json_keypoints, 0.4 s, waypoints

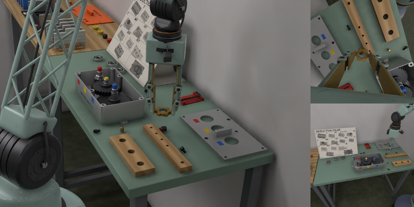R 290 -503 103, -2 -1 -100, 52 85 -2, 55. Base. Camera -1006 161 869, 80 -39 -46, -41 -91 5
{"arm": {"points": [291.9, -502.3, 223.2, 269.9, -535.0, 103.8, 309.2, -471.4, 102.6]}, "base": [0.0, 0.0, 0.000]}

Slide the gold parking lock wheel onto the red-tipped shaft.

{"arm": {"points": [425.6, -466.4, 257.3, 409.3, -494.2, 137.2, 442.4, -437.8, 137.5]}, "base": [0.1, 0.0, 0.000]}
